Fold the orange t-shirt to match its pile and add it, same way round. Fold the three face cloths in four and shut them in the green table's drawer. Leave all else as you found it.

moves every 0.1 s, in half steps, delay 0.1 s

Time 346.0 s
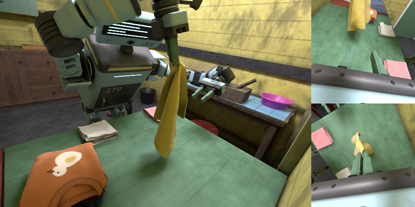C524 R518517364532595505545490411004e435506365 L555559406431546444438502579040e584559509

R500496500490472497500 L497498496499502502500
R498498499490472497500 L497500496
R499498497490472497500 L496500496
R499496497492472498500 L496500496498500499500
R501496498491474500500 L496498496497500501500
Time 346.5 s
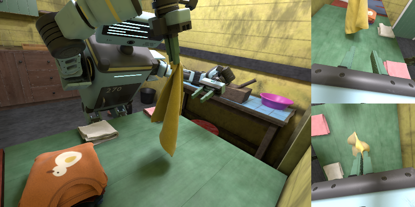C524 R518516364532595505566482427004e436507365 L554559404430545444439502579040e584559507

R501496498489474499500e500494504 L497498496
R501496498490474497500 L498500495499502502500
R499496497490472497500 L496500494
R499498497488472496500 L496500496
R501498498487474496500 L497500496498500499500
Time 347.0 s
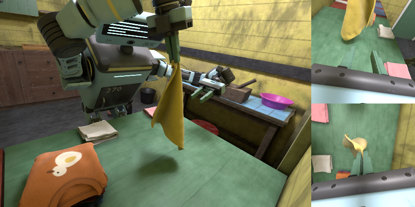C524 R518515363532595505582475448004e437507366 L553558403429543444440503580040e584560506

R501496498486476497500 L497498496497502501500
R501496498486476497500 L497498496e501494498
R501496498487474496500 L496500496
R500496496487474496500 L496498496
R500498496487474498500 L496498496498502499500
